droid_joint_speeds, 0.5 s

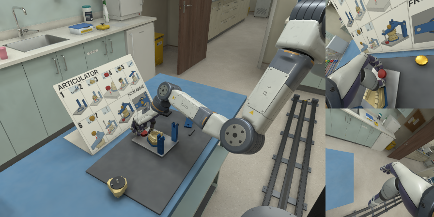R joints 106 15 -74 86 -111 99 -113, 583 2 538, 0 0 -100, 100 0 0, 96, tips 15 -12 123, 21 106 124, 4 106 125, -13 107 122, -28 104 102. L joints -10 32 18 94 1 -74 61, 402 582 35, 1 -1 -100, -34 -94 1, 31, tips 15 -25 124, 24 -71 125, 6 -70 125, -10 -41 56, -22 -42 51. Torso joints 876. Base. Camera -317 792 630, 78 -32 -54, -38 -92 0

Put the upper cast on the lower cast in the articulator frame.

[0.00, 0.00, 0.00, 0.00, 0.00, 0.00, 0.00, 0.00, 0.000, 0.000, 0.000, 0.000, 0.000, 0.000, 0.000, 0.000, 0.000, 0.000, 0.000, 0.000, 0.000, 0.000, 0.000, -0.01, 0.02, 0.03, 0.08, 0.03, -0.08, -0.02, 0.31, 0.000, 0.035, 0.000, -0.002, -0.031, 0.000, 0.002, -0.033, 0.000, 0.000, 0.000, 0.009, 0.001, 0.004, 0.013, 0.000, 0.000, 0.000, 0.000]
